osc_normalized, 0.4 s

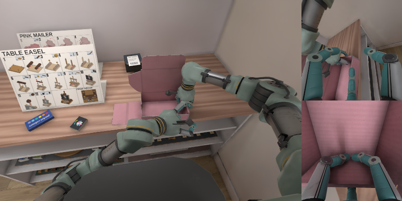R 559 -251 798, 0 0 -100, 85 -53 0, 10, tips 0 -14 145, 9 3 144, -13 7 147. L 402 -199 939, 42 -80 -42, -91 -37 -20, 70, tips 0 43 147, 37 -21 146, -38 -22 147. Base. Head -8 49. Camera 103 -14 1404, 65 -9 -75, -14 -99 0

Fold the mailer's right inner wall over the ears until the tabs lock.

[-0.004, 0.005, 0.004, 0.000, 0.002, 0.120, 1.00, 0.000, 0.000, 0.000, 0.000, 0.000, 0.000, 0.000, 0.000, 0.000, -0.096, 0.492, -0.099, 0.155, -0.099, -0.115, 0.02, 0.000, 0.000, 0.000, 0.000, 0.000, 0.000, 0.000, 0.000, 0.000, 0.000, 0.000, 0.000, 0.000, 0.000]
